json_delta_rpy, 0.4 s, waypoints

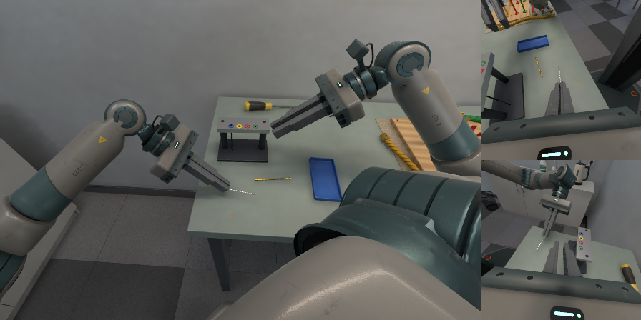R 351 -379 958, 49 65 -57, 80 -60 0, 13. L 377 -230 843, -60 -44 -67, -59 81 0, 2. Camera 112 -55 1297, 50 -43 -75, -66 -75 0

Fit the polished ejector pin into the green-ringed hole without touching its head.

{"right": {"position": {"x": 0.5, "y": 0.0, "z": -1.0}, "rotation": {"roll": 0.1, "pitch": 0.1, "yaw": 0.1}}, "left": {"position": {"x": -0.3, "y": 0.1, "z": 108.1}, "grip": 0.00}}
